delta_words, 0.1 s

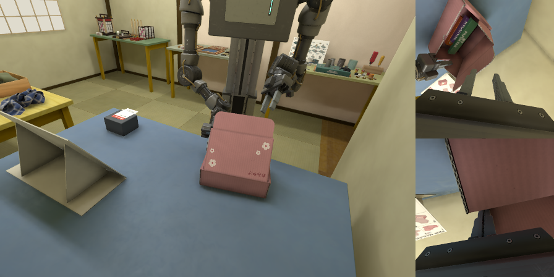R 36 480 663, -21 19 -96, 98 0 -22, 2. L 239 312 696, -39 56 -73, 38 -62 -68, 37. Base. Camera 586, 3 55 83, 100 -6 0

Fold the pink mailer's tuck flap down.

R right 0 tipaway 0 close 2 L left 15 up 13 near 12 tipnear 3 cw 8 tipright 6 open 4 B500500500
